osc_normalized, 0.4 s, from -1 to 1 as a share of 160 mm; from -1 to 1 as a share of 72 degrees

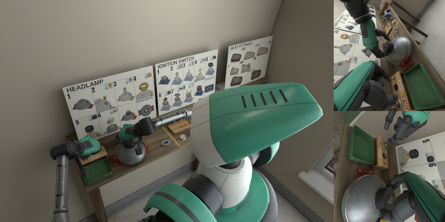R 512 -23 102, 23 -35 -91, 83 55 -1, 51, tips 14 13 124, 23 79 125, 6 79 125, -10 43 56, -22 42 51. L 552 158 128, 42 -7 -90, 8 100 -4, 18, tips 15 -24 124, 15 -70 126, 7 -43 74, -10 -40 66, -22 -39 59. Base. Camera -73 428 901, 49 -60 -63, -75 -66 5

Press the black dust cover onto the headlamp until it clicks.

[0.000, 0.001, -0.049, 0.000, 0.000, 0.000, 0.24, 0.000, 0.000, 0.000, 0.000, 0.000, 0.000, 0.000, 0.000, 0.000, 0.000, 0.000, 0.000, 0.000, 0.000, 0.000, 0.000, 0.000, 0.000, 0.000, 0.000, 0.000, 0.63, 0.000, 0.000, 0.000, 0.000, 0.000, 0.000, 0.000, 0.000, 0.000, 0.000, 0.000, 0.000, 0.000, 0.000, 0.000, 0.000, 0.000, 0.000]
